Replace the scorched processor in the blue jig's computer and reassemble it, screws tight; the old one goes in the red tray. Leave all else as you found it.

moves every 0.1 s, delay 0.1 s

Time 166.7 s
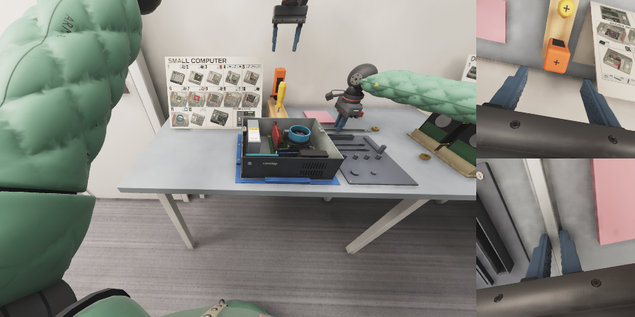C541 R613596405500600500505500600013e672541293 L546525439500600500400500505070e450482355

R499489499
R499489499
R499492500
hold
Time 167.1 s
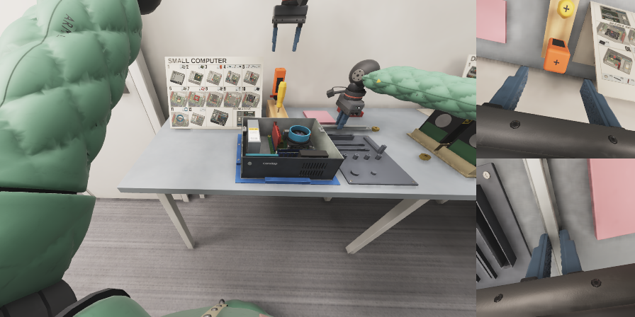C541 R613593405500600500505500600013e672540293 L546525439500600500400500505070e450482355

hold
hold
R498491498
R497482498
R493468496
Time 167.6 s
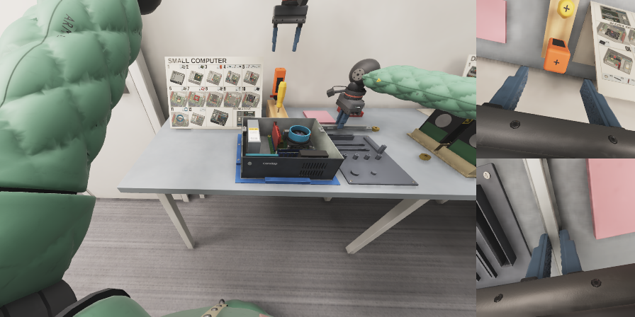C541 R613592405500600500505500600013e672540293 L546525439500600500400500505070e449482355

R486460493
R475457488
R464460483e491484510
R455470479e490485511
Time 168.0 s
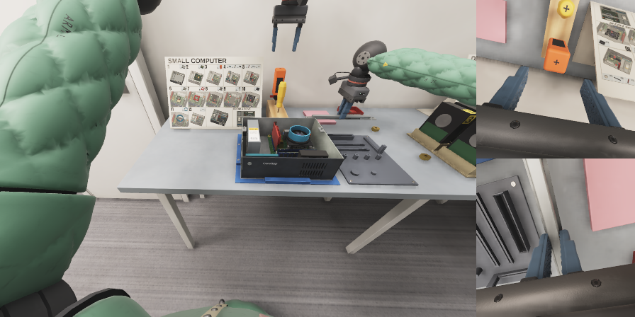C541 R605576402500600500505500600013e670533294 L546525439500600500400500505070e449482355

R451479477
R448486475
R449488475
R449490475
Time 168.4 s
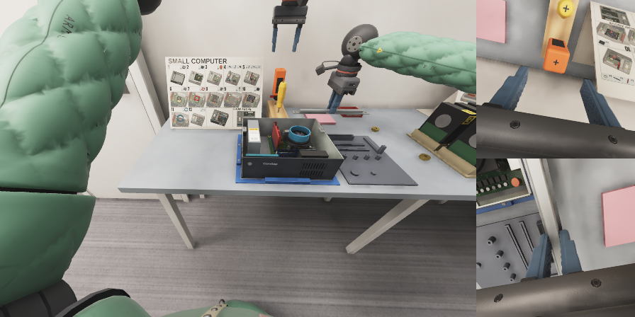C541 R588569394500600500505500600013e667529297 L546525439500600500400500505070e450483355

R447490475e483493520
R448490476e482491520
R447489475e480491521
R448491475e479493522
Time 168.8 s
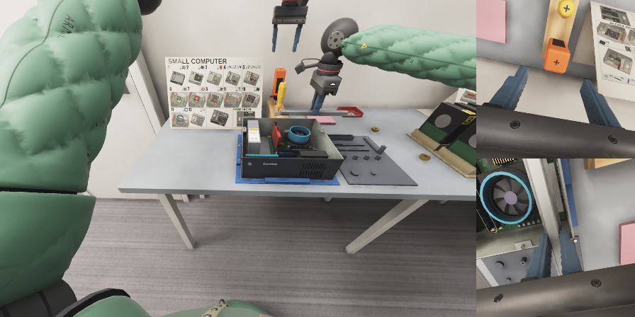C541 R567566384500600500505500600013e662525303 L546526439500600500400500505070e450483355

R449495475e478496523
R453502478e479498522
R461509481
R475512488 L499498499
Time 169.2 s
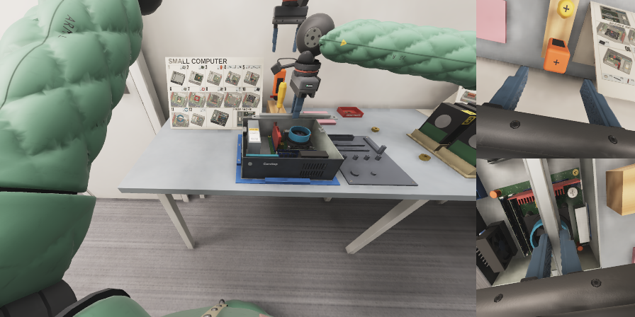C541 R544565374500600500505500600013e652521313 L546526439500600500400500505070e450483355

R488512494
R497507498
hold
hold
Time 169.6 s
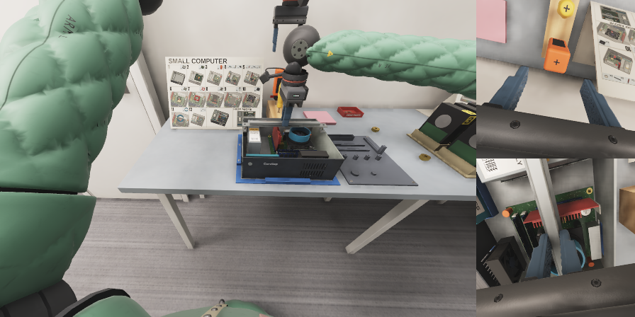C541 R540570372499600500505500600013e651523314 L547525439500600500400500505070e450483355

R499498499
R499499499
R499502499
R499505499500500499500
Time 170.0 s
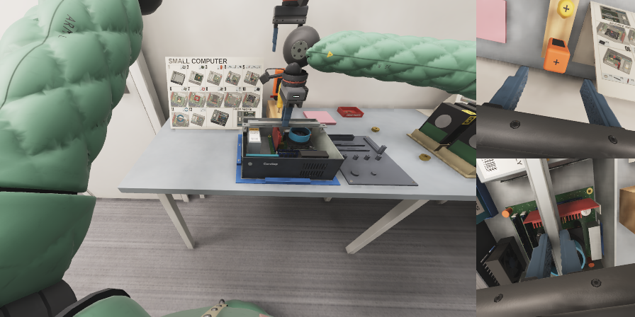C541 R540570372500600500505500600013e651523314 L547525439500600500400500505070e450483355

R499506499
R499506499
R499503499
hold
